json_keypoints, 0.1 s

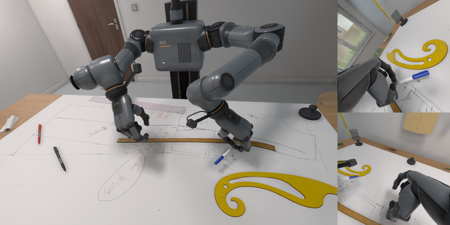R 663 10 129, -25 41 -88, 97 13 -21, 18, tips 17 22 108, 26 71 109, 6 43 74, -13 40 66. L 617 288 50, -15 10 -98, -35 -94 -4, 0, tips 16 -36 107, 24 -52 110, 6 -45 66, -13 -42 59. Camera 993 204 475, -75 -26 -60, -24 96 -11
{"right": {"points": [693.2, -39.9, 234.4, 644.9, 7.3, 133.3, 682.1, 12.3, 125.2], "thumb": [17.2, 22.2, 107.7], "index": [26.1, 70.6, 109.3], "middle": [5.6, 43.5, 74.5], "ring": [-13.1, 40.5, 66.3]}, "left": {"points": [635.6, 275.6, 167.6, 613.6, 278.2, 49.2, 620.6, 297.0, 50.1], "thumb": [16.1, -36.1, 107.4], "index": [24.4, -52.1, 110.0], "middle": [5.6, -44.6, 66.4], "ring": [-13.4, -42.0, 59.1]}}

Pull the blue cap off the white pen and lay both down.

{"right": {"points": [692.9, -39.8, 234.5, 644.8, 7.2, 133.3, 682.1, 12.2, 125.2], "thumb": [17.3, 22.1, 107.7], "index": [26.4, 70.6, 109.3], "middle": [5.6, 43.5, 74.6], "ring": [-13.3, 40.4, 65.7]}, "left": {"points": [635.1, 274.4, 167.4, 613.0, 277.0, 49.0, 620.1, 295.9, 49.8], "thumb": [19.1, -48.1, 101.4], "index": [23.4, -40.1, 101.0], "middle": [5.6, -44.8, 66.1], "ring": [-13.4, -42.0, 58.1]}}
